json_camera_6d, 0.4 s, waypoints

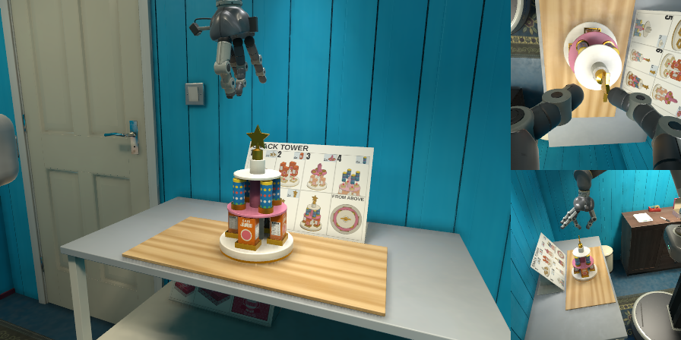R -51 -201 800, 5 95 31, 35 -31 89, 25, tips 0 -25 176, 30 123 159, 0 23 178, -30 124 157. Camera 393, 1 -98 -19
{"arm": {"position": [-0.051, -0.201, 0.800], "rotation": [-0.937, -0.067, 0.344, 0.347, -0.307, 0.886], "gripper": 0.025, "thumb": [0.000, -0.025, 0.176], "index": [0.030, 0.123, 0.159], "middle": [0.000, 0.023, 0.178], "ring": [-0.030, 0.124, 0.157]}}

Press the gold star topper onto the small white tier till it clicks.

{"arm": {"position": [-0.071, -0.220, 0.791], "rotation": [-0.937, -0.069, 0.342, 0.347, -0.298, 0.889], "gripper": 0.026, "thumb": [0.000, -0.026, 0.176], "index": [0.030, 0.126, 0.155], "middle": [0.000, 0.024, 0.178], "ring": [-0.030, 0.124, 0.157]}}
